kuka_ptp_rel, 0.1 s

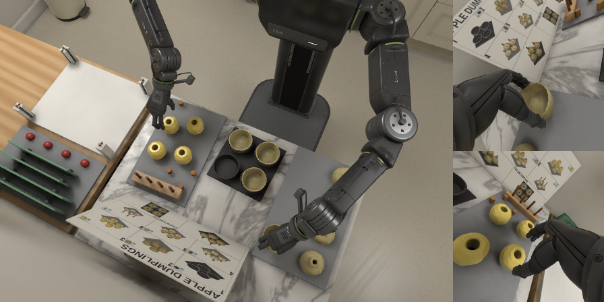R joints 112 71 -123 121 56 -54 63, 501 -288 96, 0 0 -100, 100 0 0, 64, tips 13 1 104, 20 78 106, 5 78 105, -8 34 56, -17 32 50. L joints 80 28 -79 51 92 -54 -23, 703 180 80, 1 0 -100, -77 64 0, 71, tips 12 4 105, 20 -79 105, 5 -80 105, -8 -34 50, -18 -33 46. Torso joints 653. Base. Camera 839 145 1017, -31 -20 -93, -44 90 -5

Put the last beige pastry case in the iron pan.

R: GRIP(63.6)
L: PTP_REL {A1 0.37, A2 0.74, A3 -1.25, A4 5.70, A5 -3.00, A6 0.54, A7 6.32}
L: GRIP(55.3)
